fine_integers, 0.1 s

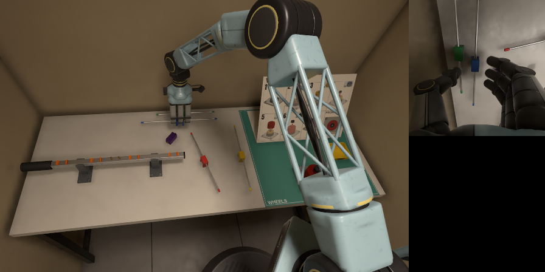R 705 -419 75, -3 4 -100, -60 80 5, 51, tips 0 -46 176, 30 29 178, 0 29 178, -30 29 178. Base. Camera 314 187 929, 23 -53 -81, -87 -49 8
70519,-41861,7488,9919,-29651,-812,5140,0,-4583,17595,3034,2887,17809,0,2887,17809,-3034,2887,17809,0,0,0

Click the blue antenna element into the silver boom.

70585,-41814,7184,9974,-29639,-770,3787,0,-3383,17595,3034,2487,17809,0,2487,17809,-3034,2487,17809,-2,0,1
